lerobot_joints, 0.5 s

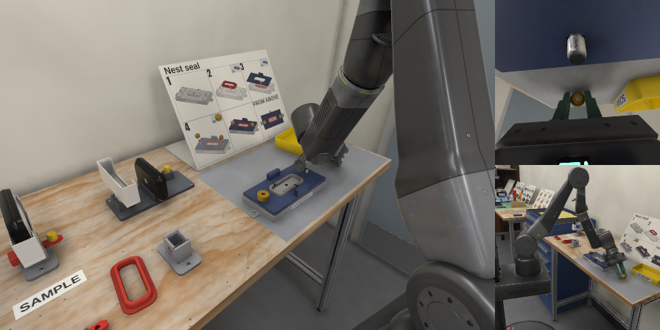R joints 13 44 109 -85 39 -41, 526 -253 20, 17 -67 -72, 97 24 0, 27. Torso joints 449. Base. Camera 42 321 440, 73 -43 -53, -49 -87 2
{"j1.pos": 12.7, "j2.pos": 43.7, "j3.pos": 108.9, "j4.pos": -84.8, "j5.pos": 38.6, "j6.pos": -41.4, "grip.pos": 24, "t1.pos": 448.9, "forward.pos": 0.0, "left.pos": 0.0, "turn_left.pos": 0.0}

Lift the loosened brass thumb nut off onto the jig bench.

{"j1.pos": 13.0, "j2.pos": 44.7, "j3.pos": 109.3, "j4.pos": -88.1, "j5.pos": 39.1, "j6.pos": -38.3, "grip.pos": 38, "t1.pos": 448.9, "forward.pos": 0.1, "left.pos": 0.0, "turn_left.pos": 0.0}
